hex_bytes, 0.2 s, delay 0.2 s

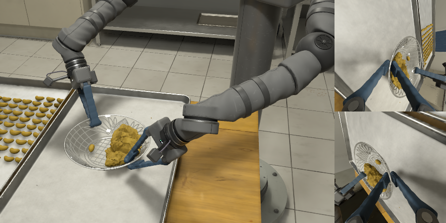R -216 669 873, 31 76 -57, -36 65 67, 2. L -91 669 706, -67 71 21, -52 -65 56, 2. Camera 708, 0 58 81, 100 0 0

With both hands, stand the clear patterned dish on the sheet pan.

80280380380A8027FCD02800800800800800800FFF
